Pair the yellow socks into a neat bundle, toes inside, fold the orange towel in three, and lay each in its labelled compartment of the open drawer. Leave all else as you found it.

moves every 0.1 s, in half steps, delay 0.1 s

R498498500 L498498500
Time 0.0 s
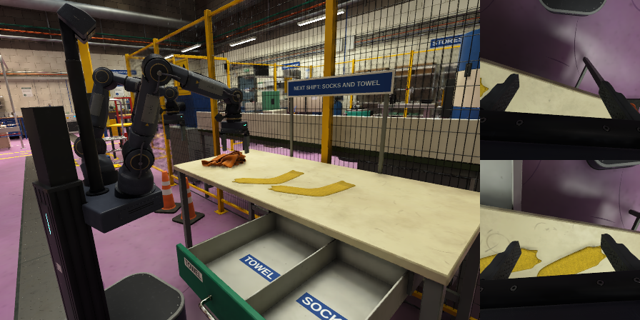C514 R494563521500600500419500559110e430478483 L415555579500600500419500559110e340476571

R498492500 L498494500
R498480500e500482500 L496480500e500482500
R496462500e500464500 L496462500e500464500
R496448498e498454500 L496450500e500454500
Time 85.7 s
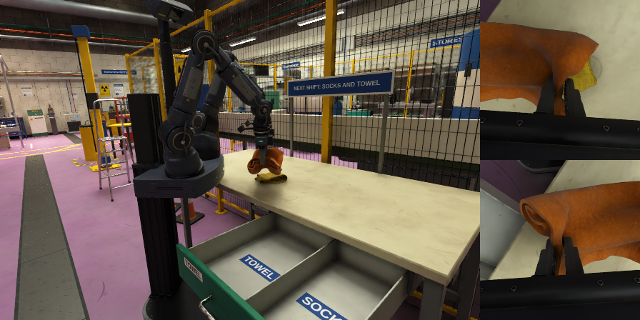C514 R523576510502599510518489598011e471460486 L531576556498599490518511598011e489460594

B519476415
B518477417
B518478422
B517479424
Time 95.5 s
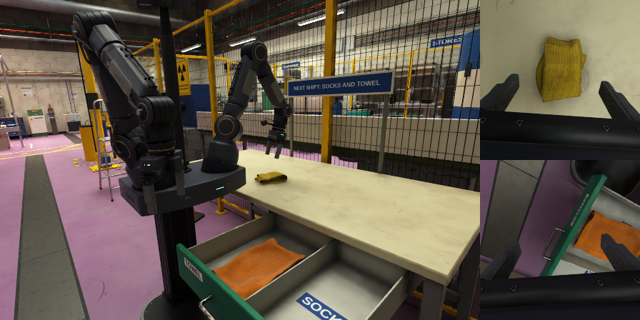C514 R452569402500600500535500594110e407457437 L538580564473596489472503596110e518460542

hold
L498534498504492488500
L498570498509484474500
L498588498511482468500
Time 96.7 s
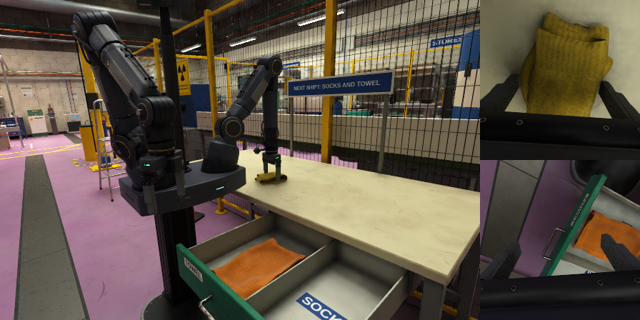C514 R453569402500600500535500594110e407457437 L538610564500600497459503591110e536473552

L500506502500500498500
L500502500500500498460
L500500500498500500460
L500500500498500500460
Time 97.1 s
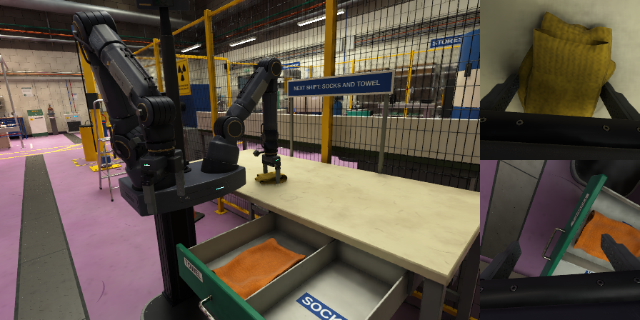C514 R452569402500600500535500594110e407457437 L537612564501600498459503591110e536475557

hold
L500500498498500498490
L500498498498500498490
L500498498498502500490
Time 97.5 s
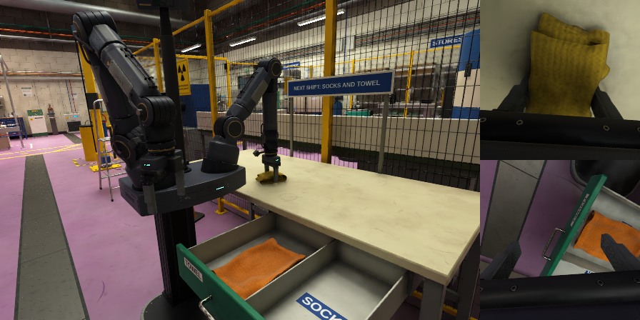C514 R452569402500600500535500594110e407457437 L537612564501600498459503591073e536475557

L500500500498500500490
L500500500500500500490
L500500500500500500490
L500498500500500500490
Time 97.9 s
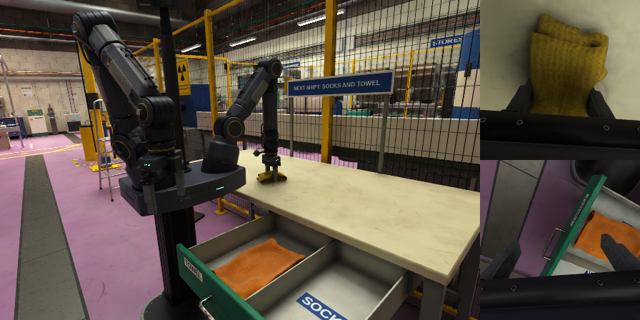C514 R452569402500600500535500594110e407457437 L538612564501600497459503591060e536475557

L498498500498500500490
L498500500500500500490
L498500500500500500490
L498500500500500500490
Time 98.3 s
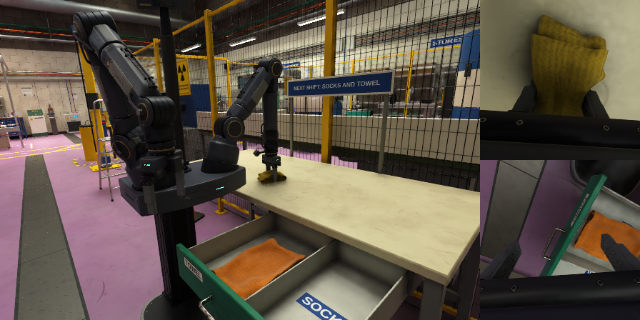C514 R452569402500600500535500594110e407457437 L538612564501600497459503591050e536475557

L498500500500500500490
hold
L500498502500500500490
L500500502500500500490
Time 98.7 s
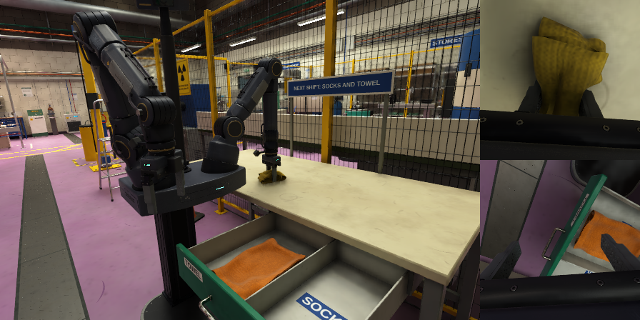C514 R452569402500600500535500594110e407457437 L538612564501600497459503591035e536475557

L498500500500500498490
L498500500500500500490
L498500502500500500490
hold
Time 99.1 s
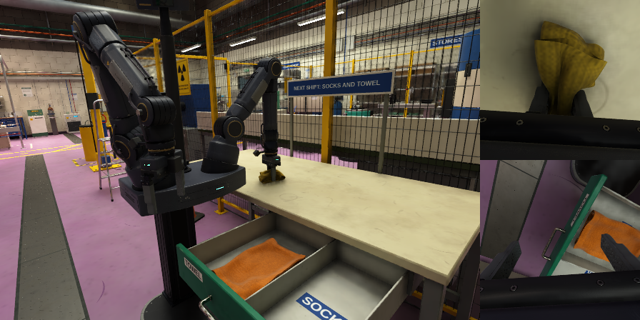C514 R452569402500600500535500594110e407457437 L538612564501600496459504591023e536475557

hold
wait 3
L500498500
L500480500498502504500
L500462500496502510500
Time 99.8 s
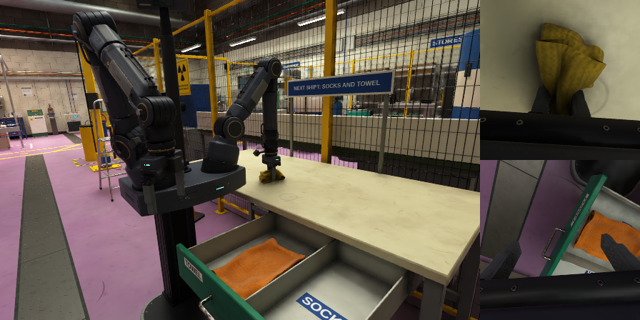C514 R452569402500600500535500594110e407457437 L538611564501600496459504591020e536475557

L500450500494500514500e491470440
L498446498494500516500e475470459
L502432486492504518500
L507422464489510522500
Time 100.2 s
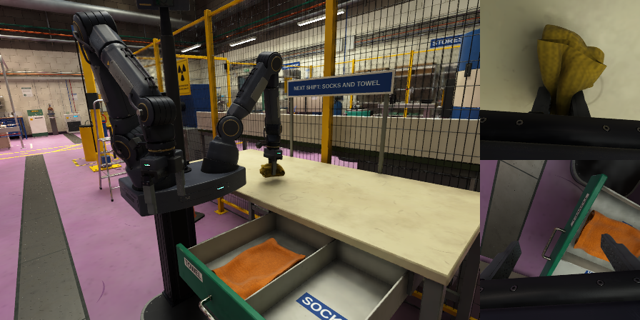C514 R453569402500600500535500594110e407457437 L538602564493599492459504591019e534469545

R498500500 L518438428492526512500
L528466395494542498500
L535488373494548490500
L537496367494548486500
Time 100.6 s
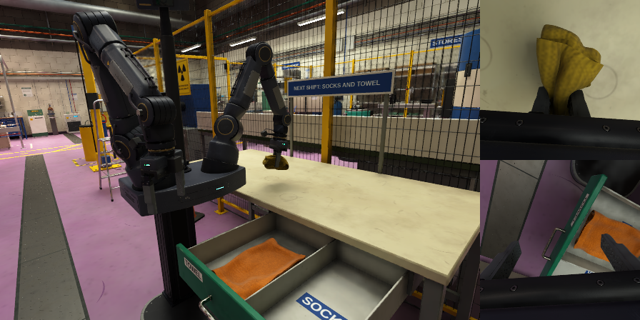C514 R452569402500600500535500594110e407457437 L542590550483598490475506597019e522462540

L537498369494546486500
L535498371494546486500
L535500367494548486500
L531502365494548486500
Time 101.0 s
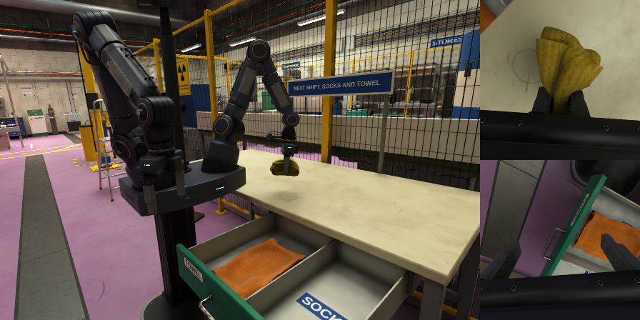C514 R453569402500600500535500594110e407457437 L550590522489599492510510599018e523461535

L525504365494544488500
L521504368496538490500
L515506366496530492500
L511508362498522492496
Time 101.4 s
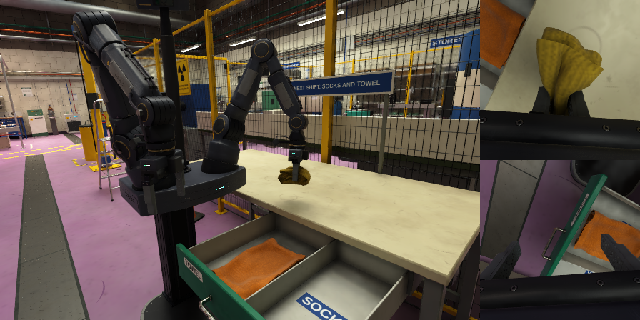C514 R453569402500600500535500594110e407457437 L555590494495600492541510591018e528463523

L507510368498516494508
L503512366500516494500
L499512368500516494490
L497512364500516494500
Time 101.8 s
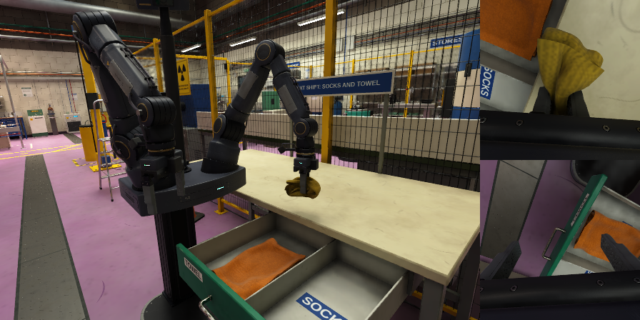C514 R453569402500600500535500594110e407457437 L557593466498600492554508584017e531468504

L499512370498516494500
L499514366498516494500
L499510392500514494503
L499504446
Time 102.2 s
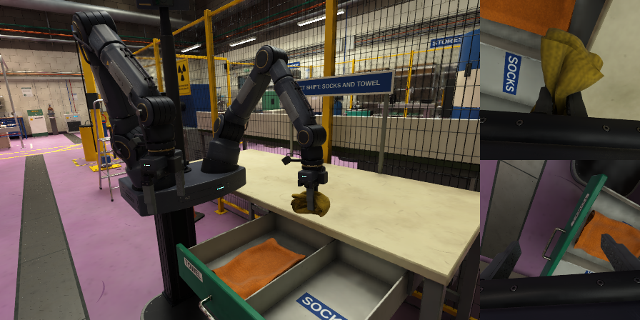C514 R452569402500600500535500594110e407457437 L556596437501600492563505577014e530477485

hold
L500498506498500500497
hold
hold
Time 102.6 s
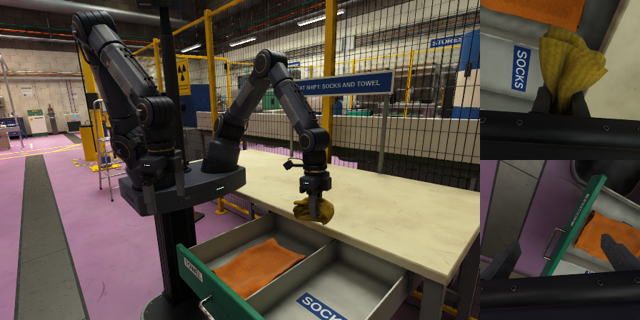C514 R452569402500600500535500594110e407457437 L556596430503600492566504575019e529480480

hold
hold
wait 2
L495508464500504498494
L494516426500510496500
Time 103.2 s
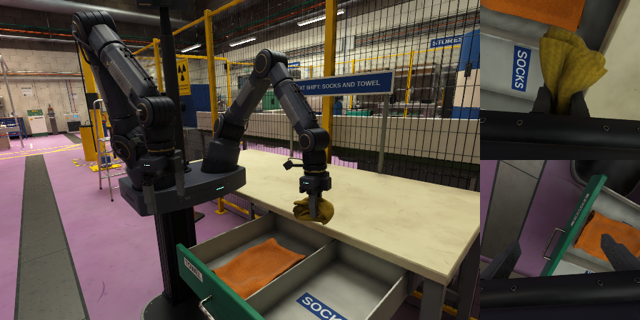C514 R452569402500600500535500594110e407457437 L556597429503600492566504575016e529480480

L490520406500512496500
L492520408500512496500
L492520412500510496500
L490520412500512496500
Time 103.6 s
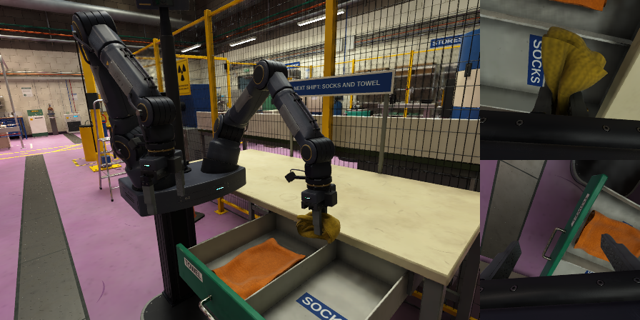C514 R452570401500600500535500594110e407457437 L555601412504600492571502570016e527489469

L490532412500512496500
L494546422498512496500
L497564448
L499580470
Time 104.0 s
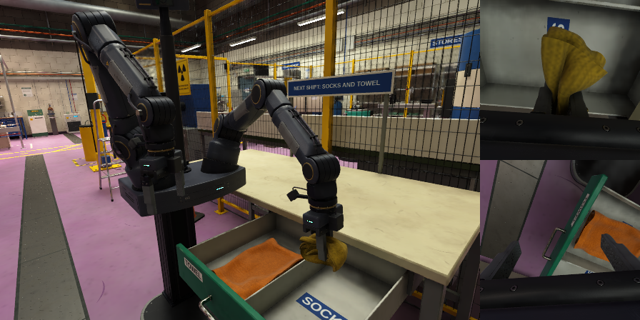C514 R452570401500600500535500594110e407457437 L552609392506599492577500564016e524504458

L498592486
L500592496
L502590502
L500588504
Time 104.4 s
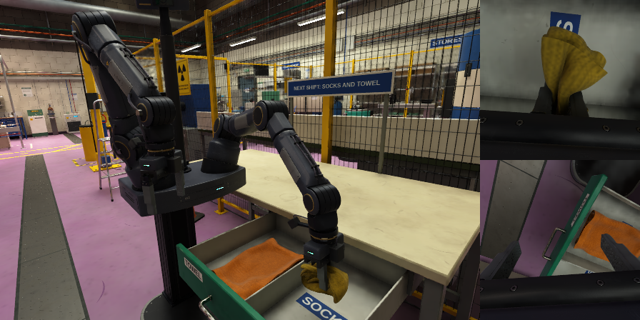C514 R452569402500600500535500594110e406457437 L552628389506599492577500564016e525520452

L500570504
L500548502500502498500
L500536502
L500532502
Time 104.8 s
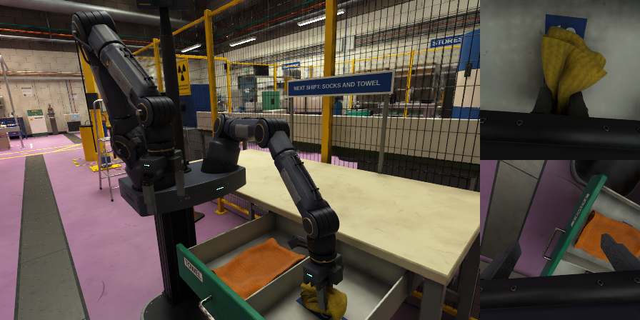C514 R452569402500600500535500594110e406457437 L552642389507599492577500563016e525533450

L500520502
hold
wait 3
L498502502500500500540
L498502502500500500540
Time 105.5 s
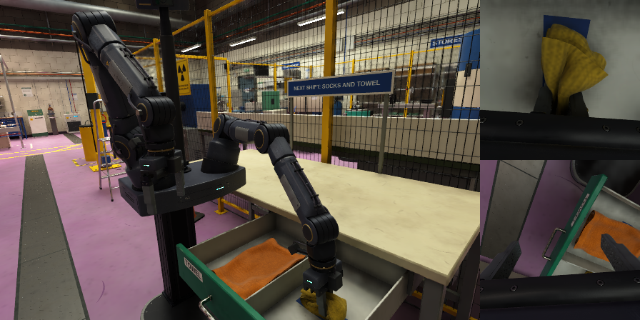C514 R452570402500600500535500594110e407457437 L552646389507599492577500563016e525538450

L500500504500500500540
L500500504500500500540
L500500502500500500540
L498498502500500500540
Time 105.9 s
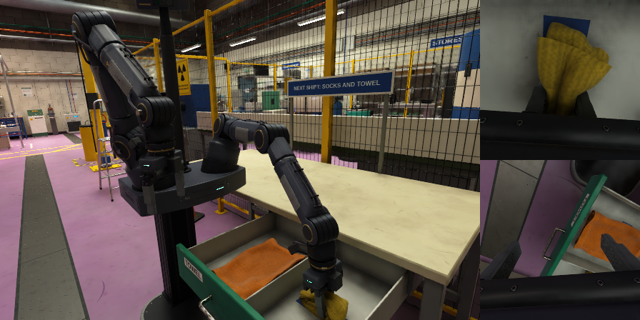C514 R452570402500600500535500594110e407457437 L552646389507599492577500564029e525538450

L498498502500502500540
L500498502500502500540
L500498502500500500531
hold
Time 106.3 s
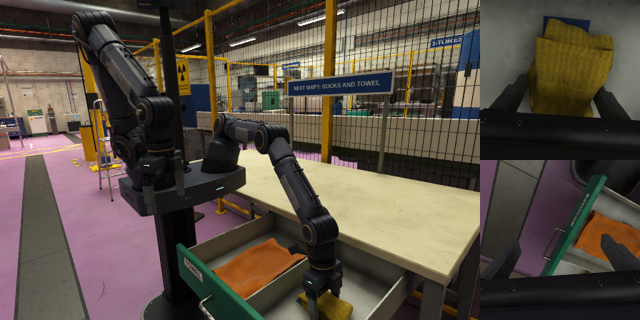C514 R452569402500600500535500594110e407457437 L552646389507599492578500563086e525538450

hold
hold
L500488502
L500452502
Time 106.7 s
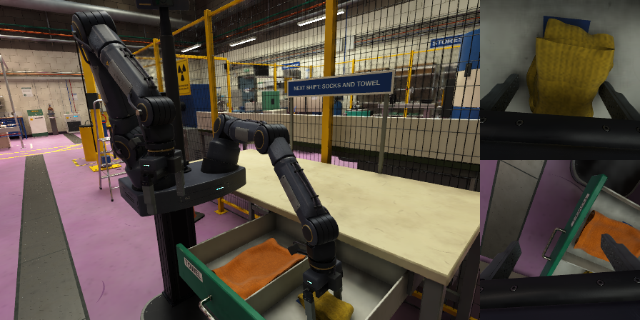C514 R452569402500600500535500594110e407457437 L552646389507599492577500563110e525538450

L500414502
L498396502
L498394506
L494398512
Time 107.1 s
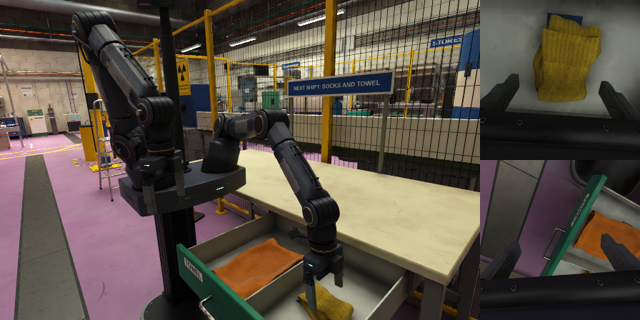C514 R452569402500600500535500594110e407457437 L552631390507599492577500563110e525524451

L485402526
L473404547502500502500
L462408567504500504500
L456422581506500504500
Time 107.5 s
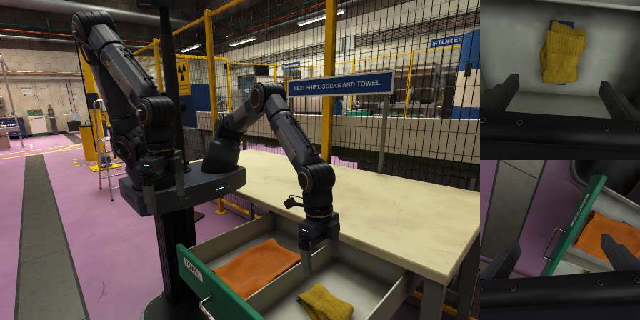C514 R452570401500600500535500594110e407457437 L549611395507599492577500563110e523503457

L452430589506500504500
L450434593506500504500
L448434593506500504500
L448436591506500504500
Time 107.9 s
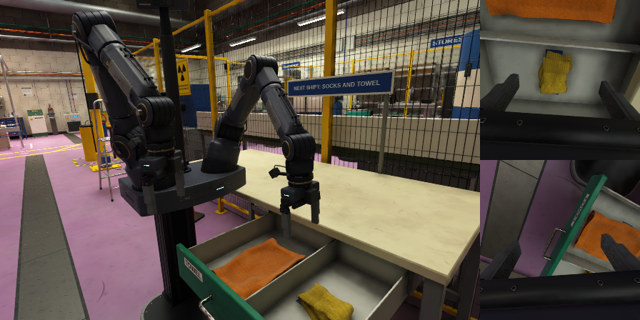C514 R452570402500600500535500594110e407457437 L540595412504600495578500563110e519483469

L450436591506500504500
L450434593506500504500
L454442583504498504500
L473464551
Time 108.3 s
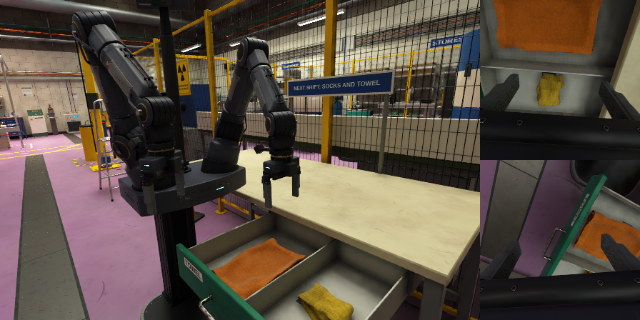C514 R452569402500600500535500594110e407457437 L529581431501600499578500563110e513468486

hold
L500500502
hold
hold
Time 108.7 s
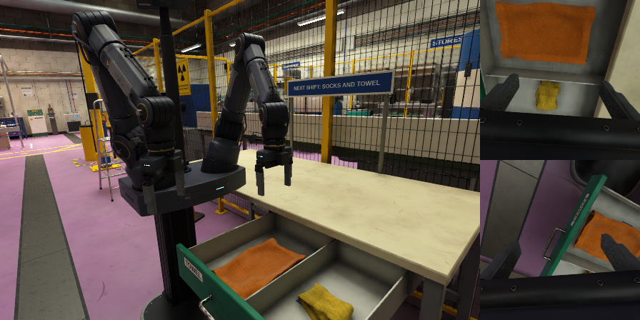C514 R452570402500600500535500594110e407457437 L526577438500600499577500564110e512464493

hold
hold
hold
hold
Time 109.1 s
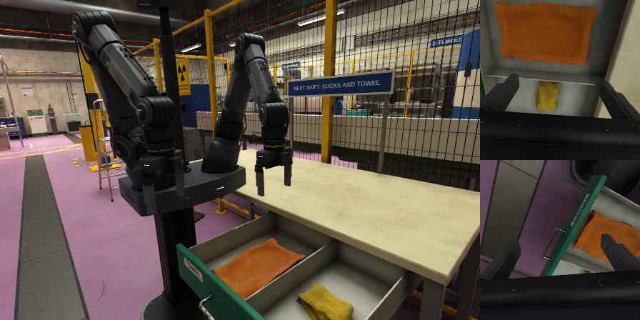C514 R452569402500600500535500594110e407457437 L526577438500600500577500564110e512464493

hold
hold
hold
hold
